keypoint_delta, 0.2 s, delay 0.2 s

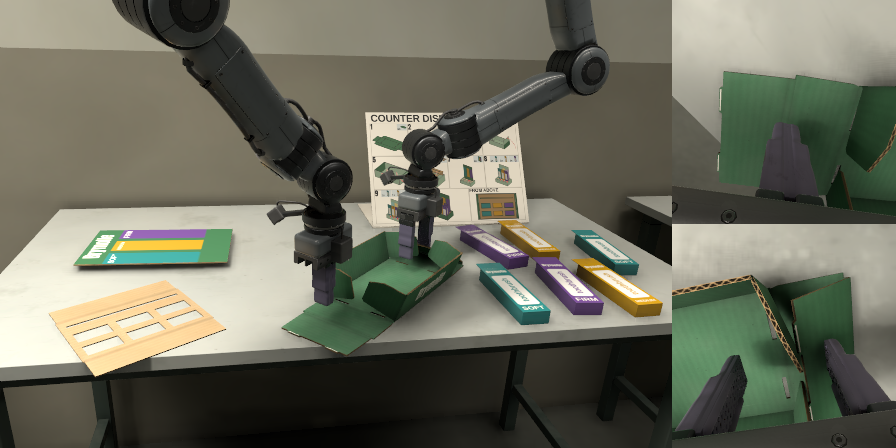R 180 436 1068, 0 100 0, 58 0 81, 70. L -7 431 824, 2 100 3, 59 -4 80, 0. Base. Camera 481, 1 34 94, 100 -3 0

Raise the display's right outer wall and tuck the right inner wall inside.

R500529500499500499499501499 L500500500503499503497500496 B500500500
